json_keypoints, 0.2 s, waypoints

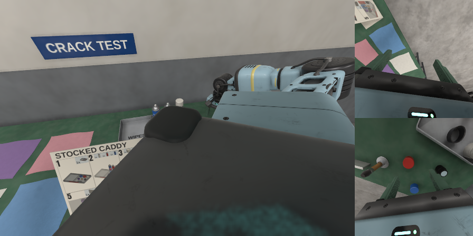R 125 -660 162, 1 -1 -100, 99 -16 1, 77. L 525 274 462, 0 0 -100, 0 100 0, 110. Base. Head -63 41. Camera 57 -75 645, 34 -67 -66, -89 -45 0
{"right": {"points": [124.4, -659.2, 282.0, 77.4, -652.4, 161.5, 173.3, -668.4, 162.5]}, "left": {"points": [525.2, 273.2, 582.5, 524.7, 338.6, 462.7, 524.7, 208.6, 462.3]}, "base": [0.0, 0.0, 0.000], "head": [-1.099, 0.722]}

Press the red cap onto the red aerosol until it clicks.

{"right": {"points": [114.0, -656.9, 252.6, 66.9, -650.0, 132.2, 162.8, -665.9, 133.0]}, "left": {"points": [525.2, 273.1, 583.4, 524.9, 338.4, 463.6, 524.9, 208.4, 463.2]}, "base": [0.1, 0.0, 0.000], "head": [-1.097, 0.723]}
